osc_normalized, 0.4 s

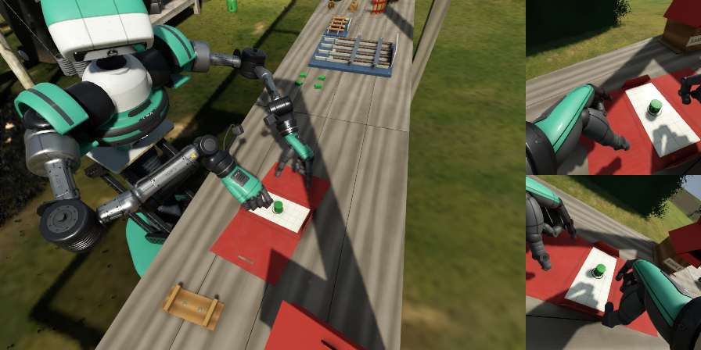R 542 -34 868, 5 12 -99, 99 -9 4, 30, tips 16 15 109, 16 78 110, 6 43 74, -9 40 66, -21 39 59. L 596 103 860, 0 -49 -87, -100 -2 1, 61, tips 15 5 125, 15 -98 125, 6 -44 74, -10 -40 66, -21 -39 59. Base. Camera 840 -454 1537, -36 57 -74, 86 51 -3

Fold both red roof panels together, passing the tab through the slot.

[0.228, -0.585, -0.037, -0.133, 0.094, -0.272, 0.27, 0.000, 0.000, 0.000, 0.000, 0.000, 0.000, 0.000, 0.000, 0.000, 0.000, 0.000, 0.000, 0.000, 0.000, 0.000, 0.005, 0.394, -0.051, 0.582, 0.042, -0.010, 0.20, 0.000, -0.072, -0.068, 0.003, 0.066, -0.057, 0.000, 0.000, 0.000, 0.000, 0.000, 0.000, 0.000, 0.000, 0.000, 0.000, 0.000, 0.000]
